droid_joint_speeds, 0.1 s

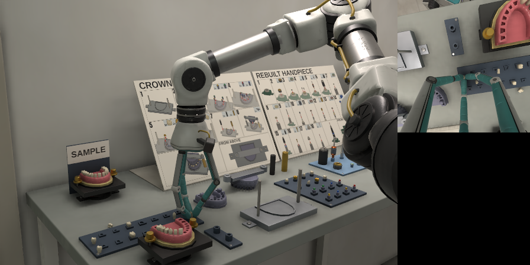R joints 37 120 -41 116 -69 70 -168, 349 -483 21, 0 1 -100, 99 -13 0, 2, tips 0 -7 200, 8 6 200, -4 3 199. Torso joints 214. Base. Camera 390 366 417, -6 -97 -25, -100 6 1

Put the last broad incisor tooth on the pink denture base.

[0.09, 0.12, 0.17, -0.05, 0.19, 0.24, -0.08, 1.00, 0.000, 0.000, 0.000, 0.000, 0.000, 0.000, 0.000, 0.000, 0.000, 0.000, 0.000, 0.000, 0.00]
